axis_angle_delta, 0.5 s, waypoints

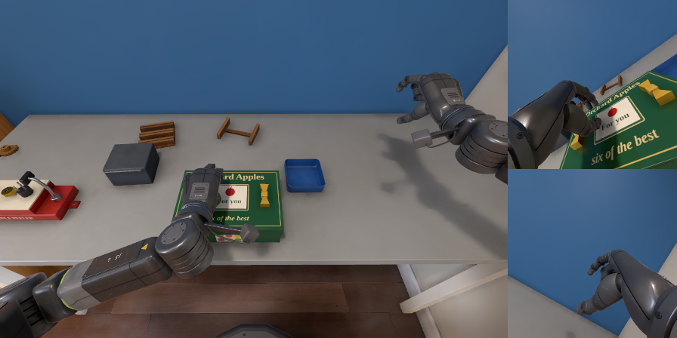R 599 -361 261, 78 8 -62, 62 6 79, 46, tips 15 -7 124, 21 68 125, 5 41 64, -10 38 59, -22 37 54. L 445 90 109, 57 -1 -82, -82 0 -57, 24, tips 15 -28 124, 24 -66 125, 6 -67 125, -10 -41 66, -21 -39 60. Base. Head 0 46. Camera 95 -2 572, 66 0 -75, 0 -100 0

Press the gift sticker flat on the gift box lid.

right position: 0.0 0.0 0.0; gripper: 4.6; thumb: 0.0 0.0 0.0; index: 0.0 -0.1 0.0; middle: 0.0 0.0 0.0; ring: 0.0 0.0 0.0; little: 0.0 0.0 0.0
left position: -0.1 0.3 0.0; rotation: -0.85 -0.16 -0.49 0.1; gripper: 2.4; thumb: 0.0 0.1 0.1; index: 0.0 0.0 0.0; middle: -0.1 0.0 0.0; ring: 0.0 0.0 0.0; little: 0.0 0.0 0.0
base: 0.0 0.0 0.0
head: -0.1 0.0
